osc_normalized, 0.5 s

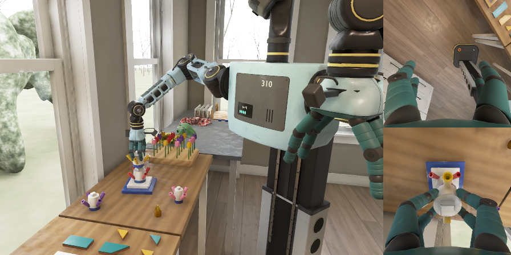R 273 -557 162, 0 0 -100, 56 83 0, 29, tips 19 -22 130, 19 23 131, -19 23 130, -19 -23 130. L 297 331 449, 0 0 -100, 0 -100 0, 112, tips 19 66 131, 19 -66 131, -19 -66 131, -19 66 131. Base. Camera 670 518 604, -52 -81 -26, -85 53 1

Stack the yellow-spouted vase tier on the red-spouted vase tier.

[-0.032, -0.024, -0.037, 0.002, -0.025, 0.015, 0.75, 0.000, 0.000, 0.000, 0.000, 0.000, 0.000, 0.000, 0.000, 0.000, 0.000, 0.000, 0.000, 0.000, 0.000, 0.000, 0.000, 0.000, 0.000, -1.00, 0.000, 0.000, 0.000, 0.000, 0.000, 0.000, 0.000, 0.000, 0.000, 0.000, 0.000, 0.000, 0.000, 0.000, 0.000]
